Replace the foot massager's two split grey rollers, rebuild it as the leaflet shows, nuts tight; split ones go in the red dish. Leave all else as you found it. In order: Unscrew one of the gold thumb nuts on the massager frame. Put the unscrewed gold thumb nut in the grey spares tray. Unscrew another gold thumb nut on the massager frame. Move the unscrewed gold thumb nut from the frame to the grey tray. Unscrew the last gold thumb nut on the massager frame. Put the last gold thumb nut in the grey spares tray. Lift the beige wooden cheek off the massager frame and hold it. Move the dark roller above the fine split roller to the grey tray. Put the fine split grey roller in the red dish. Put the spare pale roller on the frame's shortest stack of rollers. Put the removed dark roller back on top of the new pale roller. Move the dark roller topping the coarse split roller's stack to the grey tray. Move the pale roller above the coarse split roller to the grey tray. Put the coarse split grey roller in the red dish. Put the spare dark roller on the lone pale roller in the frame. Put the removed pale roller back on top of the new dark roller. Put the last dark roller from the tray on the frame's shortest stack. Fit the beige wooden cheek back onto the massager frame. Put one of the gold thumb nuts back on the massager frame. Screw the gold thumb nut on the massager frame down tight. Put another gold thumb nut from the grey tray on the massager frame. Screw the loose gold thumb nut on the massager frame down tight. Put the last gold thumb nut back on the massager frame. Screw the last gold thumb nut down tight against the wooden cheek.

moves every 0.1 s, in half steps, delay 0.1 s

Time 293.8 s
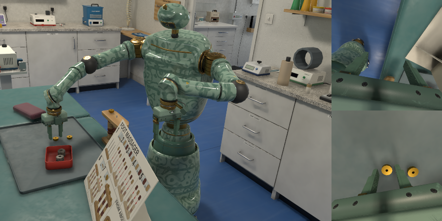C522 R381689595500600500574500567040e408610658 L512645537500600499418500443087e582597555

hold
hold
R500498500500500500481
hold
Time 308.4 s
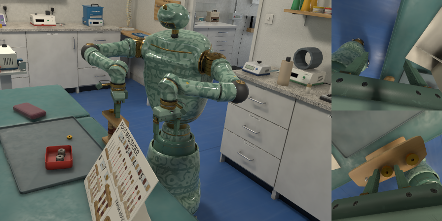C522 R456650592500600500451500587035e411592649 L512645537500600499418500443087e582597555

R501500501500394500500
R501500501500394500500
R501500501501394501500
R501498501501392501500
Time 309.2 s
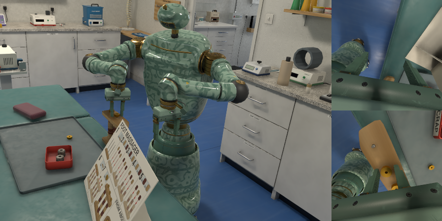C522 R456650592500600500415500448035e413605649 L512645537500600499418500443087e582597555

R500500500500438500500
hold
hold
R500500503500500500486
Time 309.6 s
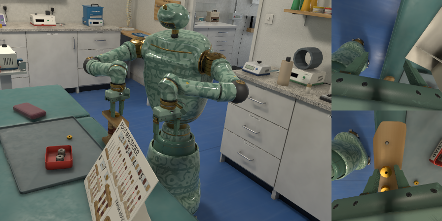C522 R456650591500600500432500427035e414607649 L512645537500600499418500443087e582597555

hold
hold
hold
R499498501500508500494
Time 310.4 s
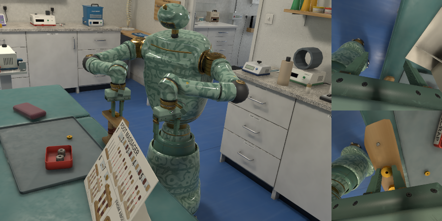C522 R456650592500600500405500470026e413603649 L512645537500600499418500443087e582597555

R499498501499608501500
R500498500499608501500
R500498500500608500500
R500498500500606500500
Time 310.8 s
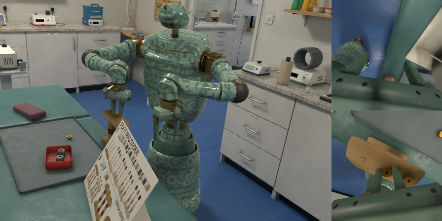C522 R456650592500600500413500548026e412596649 L512645537500600499418500443087e582597555

R500498500499606501500
R500498500499608501500
R500498500499608501500
R500498500497606500500
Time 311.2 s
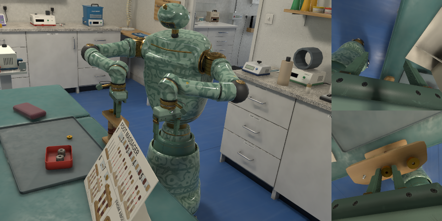C522 R456650592500600500474500597026e412589648 L512645537500600499418500443087e582597555

R500498500497606500500
R500498500500606500500
R500496500500608500500
R501496499497608500500
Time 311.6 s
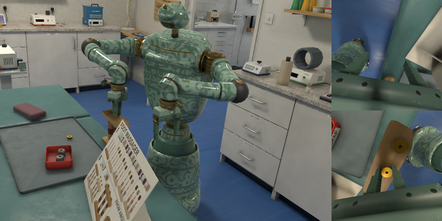C522 R456651592500600501552499585026e412582648 L512645537500600499418500443087e582597555

R501496499497606500500
R501496499499606501500
R501496499500608500500
R501496499497608500500
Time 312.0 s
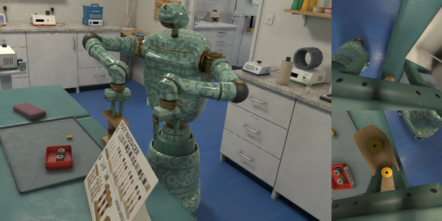C522 R456651592500600501598500521026e414575647 L512645537500600499418500443087e582597555

R501496499497606500500
R501496499500606500500
R501496499500606500500
R501496499497606500500
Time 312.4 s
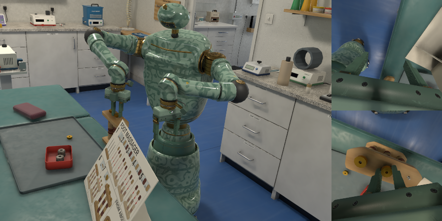C522 R456651592500600501584500445025e417568646 L512645537501600499418500443087e582597555

R500496500497608500500
R500496500500598500500
R500496500500562500500
hold
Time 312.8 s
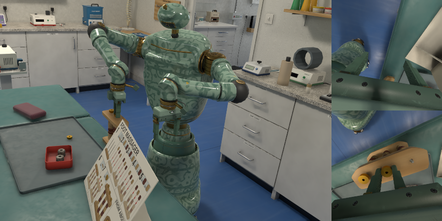C522 R456651592500600501531500405025e421562645 L512645537500600499418500443087e582597555

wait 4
R501494501
hold
hold
R501494501500502500510
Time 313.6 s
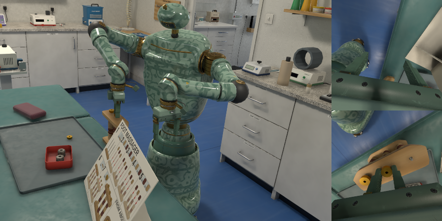C522 R456651592500600500530500405025e421562645 L512645537501600499418500443087e582597555

hold
hold
hold
R500500500500476500500
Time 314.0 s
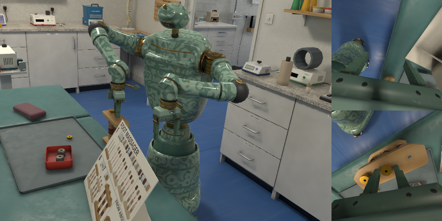C522 R456650592500600500530500404035e421561646 L512645537500600499418500443087e582597555

R499500501500432500500
R500500503500402500500
R500500503500394500500
R501500501500394500500e485532502
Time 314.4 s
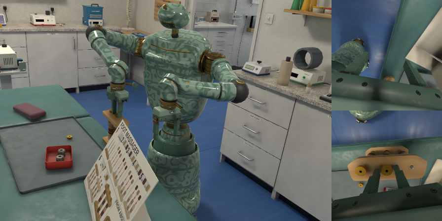C522 R456650592500600500580500441035e417568647 L512645537500600499418500443087e582597555

R500500500501394501500
R500500500501394501500
R499498501500394500500
R500500503500394500500
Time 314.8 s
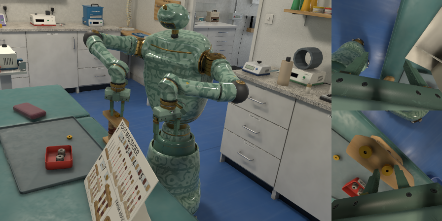C522 R456650592500600500599500516035e414575648 L512645537500600499418500443087e582597555

R501500501501392501500
R501500501501392501500
R500500500501394501500
R499500501500394500500
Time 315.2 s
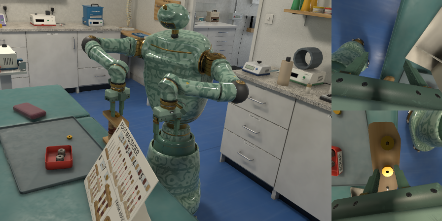C522 R456650592500600500556500583035e412582648 L512645537500600499418500443087e582597555

R501498501501394499500
R501498501503394500500
R501500501501392501500
R501500501500392500500
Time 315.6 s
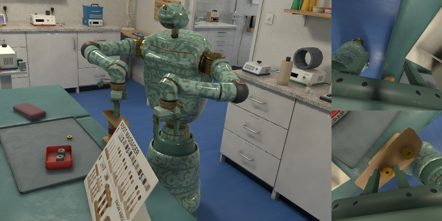C522 R456650592500600501479499598035e411589648 L512645537500600499418500443087e582597555

R500500500500394500500
R500500500500394500500
R501500501500394500500
R500498503500392500500
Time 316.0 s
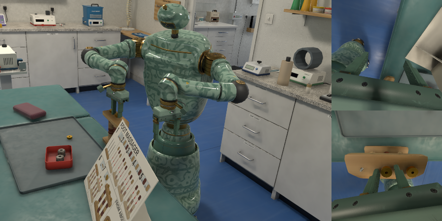C522 R456650592500600500415500553035e411596649 L512645537500600499418500443087e582597555

R500498503500392500500
R501500501503394500500
R500500500503394500500
R500500500500392500500
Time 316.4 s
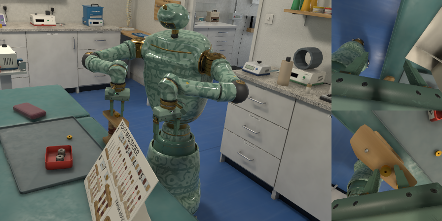C522 R456650592500600501403500475035e412603649 L512645537500600499418500443087e582597555

R501500501500394500500
R501498501500418500500
R501498501500460500500
hold
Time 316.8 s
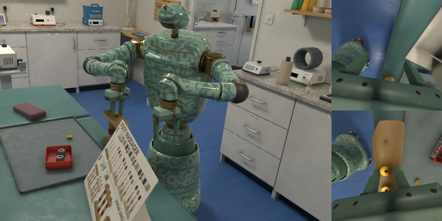C522 R456650592500600500432500426035e414608649 L512645537500600499418500443087e582597555

hold
R500500500500500500486
hold
hold
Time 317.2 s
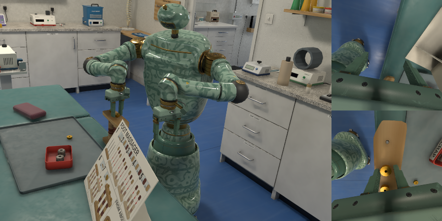C522 R456650592500600500433500426026e414608649 L512645537500600499418500443087e582597555

R500498500500502500500
R500498500500526500500
R500498500500568500494
R500498500499596501500
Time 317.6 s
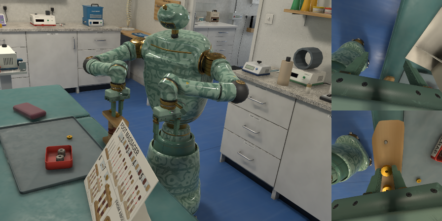C522 R456650592500600500417500444026e413605649 L512645537500600499418500443087e582597555

R500498500499606501500e494474500
R500498500497608500500
R499498499497606500500
R500498500499606501500
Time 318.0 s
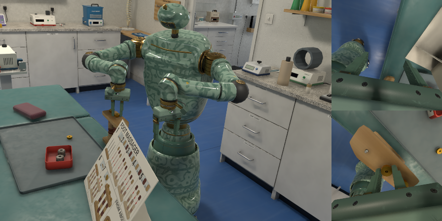C522 R456650592501600500402501520026e412599649 L512645537500600499418500443087e582597555

R499498501499606501500
R499498501499606501500
R499498501500606500500
R499498501500608500500
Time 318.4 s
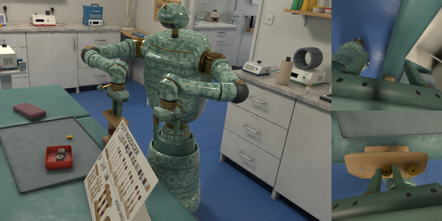C522 R456650592500600500446500584026e411592649 L512645537500600499418500443087e582597555

R499498501499608501500
R499498501499608501500
R499498501500608500500
R500498503500606500500
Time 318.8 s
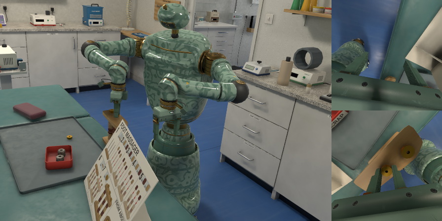C522 R456650591500600500524500597026e412585648 L512645536500600499418500443087e582597555

R502498504500606500500
R502498504500606500500
R502498504500606500500
R502498504500608500500
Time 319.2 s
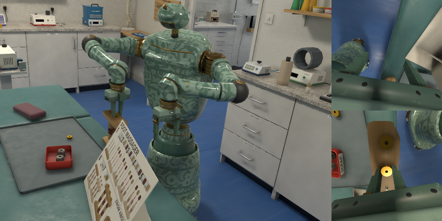C522 R456650591500600500587500550026e413578648 L512645537500600499418500443087e582597555

R502498504500608500500
R502498504500606500500
R502498504500606500500
R502498504500606500500
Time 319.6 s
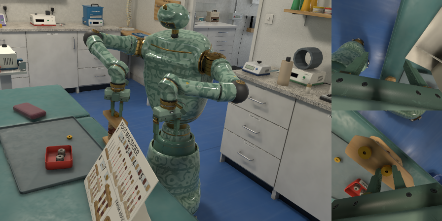C522 R456650591500600500596500472026e416571647 L512645537501600499418500443087e582597555

R503496503500608500500
R503496503500608500500
R503496503500606500500
R503496503500582500500
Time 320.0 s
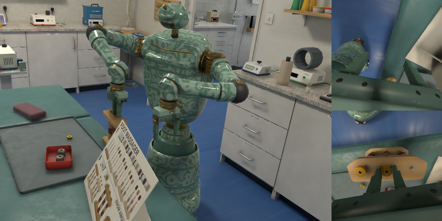C522 R456650592500600500546500411026e420563646 L512645537501600499418500443087e582597555

R501496501500540500500
hold
hold
hold
R501496501499500501510
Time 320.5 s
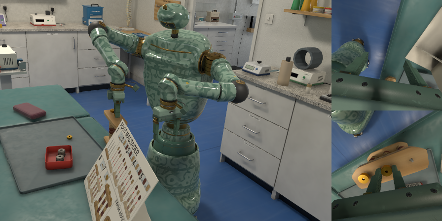C522 R456650592500600501530500405026e421561646 L512645537501600499418500443087e582597555

R501496501499500501509
hold
hold
R500500500500476500500
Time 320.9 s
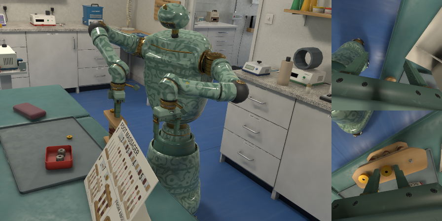C522 R456650592500600500530500405035e421561646 L512645537500600499418500443087e582597555

R500500500501434499500
R500500503501404499500
R499500501500394500500
R500500500500392500500
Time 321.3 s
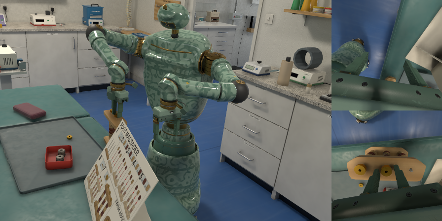C522 R456650592500600500580500440035e417568647 L512645537500600499418500443087e582597555

R500500500501394501500
R500500503501394501500e489528503
R500500503500392500500
R501500501500394500500
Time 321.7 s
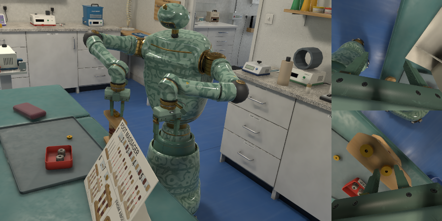C522 R456650592500600500599500517035e414575648 L512645537500600499418500443087e582597555

R500500500500394500500
R500500500501394501500
R500500503501394501500
R501500501500394500500
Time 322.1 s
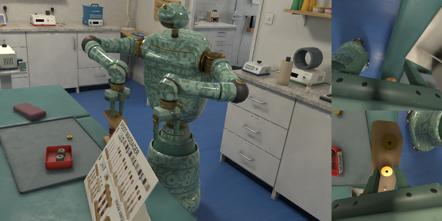C522 R456650592500600500556500583035e412582648 L512645537500600499418500443087e582597555

R501500501500394500500
R501500501501392501500
R500498500501392501500
R500498500500394500500
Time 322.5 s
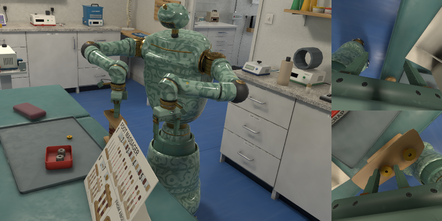C522 R456650592500600500479500598035e411589649 L512645537500600499418500443087e582597555

R499500501501394499500
R500500503503394500500
R501500501500394500500
R503500500500394500500
